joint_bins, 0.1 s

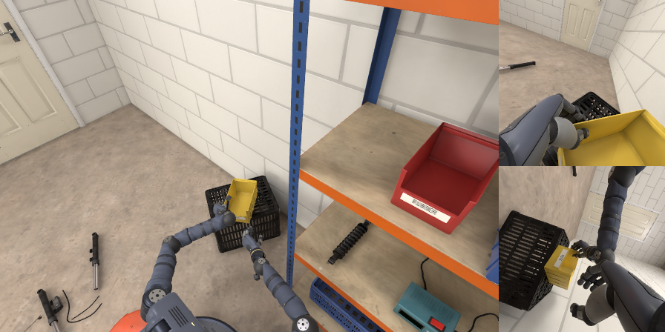R joints 96 8 -103 87 -162 16 -171, 603 210 454, 86 37 -36, -37 93 6, 36, tips 15 21 124, 21 72 126, 4 72 125, -13 73 121, -28 74 110. L joints 62 50 -58 82 13 -99 155, 655 516 388, 71 34 -62, 48 -87 7, 0, tips 14 -39 124, 21 -51 124, 4 -52 126, -13 -52 122, -28 -51 109. Torso joints 63. Camera 109 -393 1707, 46 55 -70, 71 -70 -8

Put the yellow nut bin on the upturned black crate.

128 128 128 128 128 128 128 94 128 128 128 128 128 128 128 128 128 128 128 128 128 128 128 130 124 128 121 126 126 129 0 128 128 128 128 128 128 128 128 128 128 128 128 128 128 128 128
